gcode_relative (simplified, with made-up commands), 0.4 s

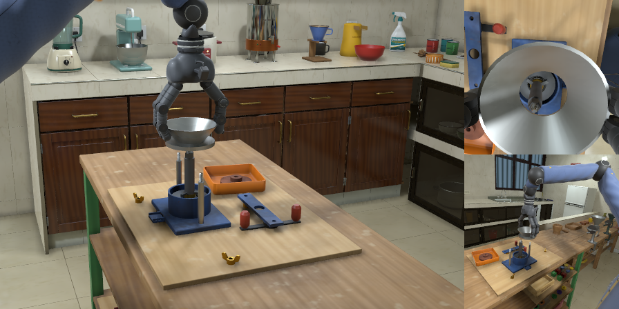R 702 -84 248, 0 0 -100, -100 5 0, 110, tips 0 -70 177, 15 63 178, -15 62 178. Base. Camera 207 -1338 616, 41 86 -30, 90 -43 2

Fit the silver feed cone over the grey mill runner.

G91 G1 X11.4 Y33.2 Z-32.0 A-0.2 B0.3 C0.4 S94.5
